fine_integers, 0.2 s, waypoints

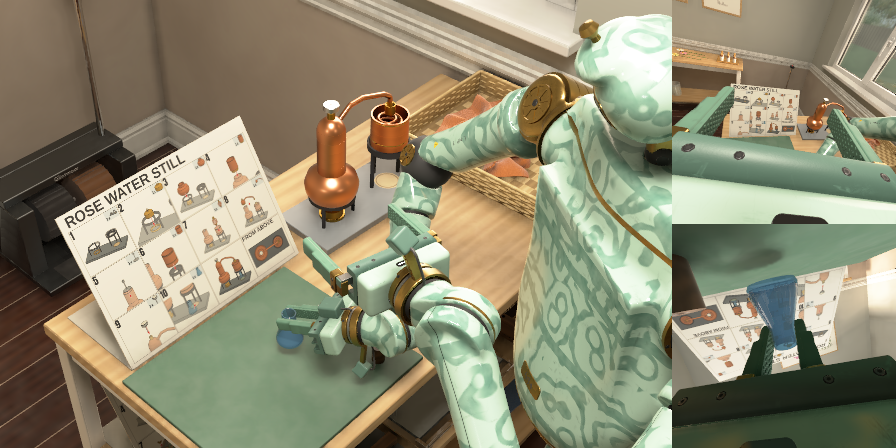R 429 -361 86, 76 -59 -27, 61 79 1, 25. L 397 -42 544, 30 -95 -7, -95 -31 2, 110. Base. Camera 627 830 1319, -18 -74 -65, -97 23 0
42859,-36054,8554,6134,17670,-4495,2515,39653,-4242,54404,14998,-10743,13808,11000,0,0,0

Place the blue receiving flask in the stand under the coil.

40244,-38821,11460,5967,17784,-4422,1829,39601,-4291,54453,15009,-10728,13818,11000,-13,2,-4
